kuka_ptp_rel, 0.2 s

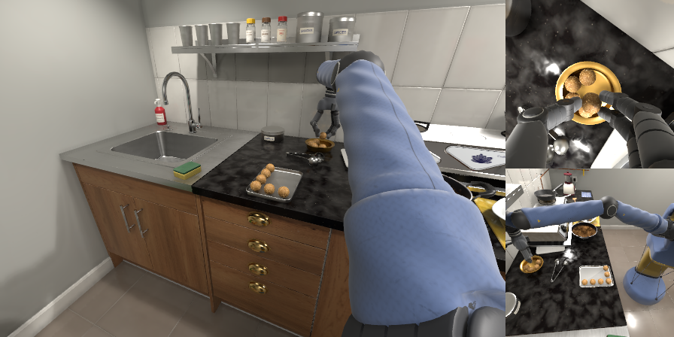R joints -51 132 -21 32 -35 83 -140, 674 -1067 84, 5 8 -100, -58 -81 -9, 27, tips 0 -24 176, 15 25 178, -15 25 178. Torso joints 414. Base. Head -43 26. Camera 122 -72 421, 66 -61 -44, -68 -73 0

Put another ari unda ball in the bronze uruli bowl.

PTP_REL {A1 -0.16, A2 -0.14, A3 -0.03, A4 -0.30, A5 0.31, A6 0.32, A7 0.69}
GRIP(12.0)
